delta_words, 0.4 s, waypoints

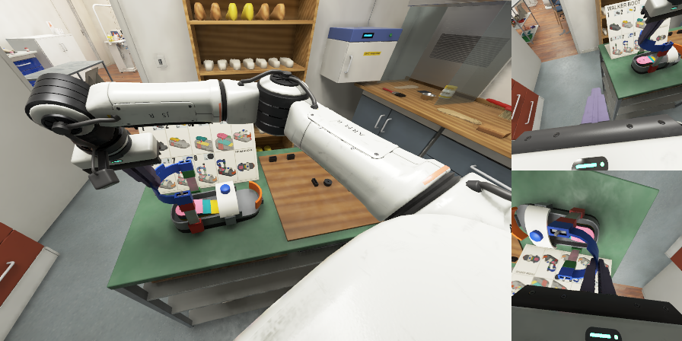R -276 327 321, -10 93 37, -96 0 -26, 7. L -480 265 28, -6 65 76, 100 0 8, 0. Base. Head -35 42. Camera 523, 0 67 75, 100 0 0

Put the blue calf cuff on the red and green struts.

R right 0 tipaway 0 open 40 L open 35 B500500500 E501500
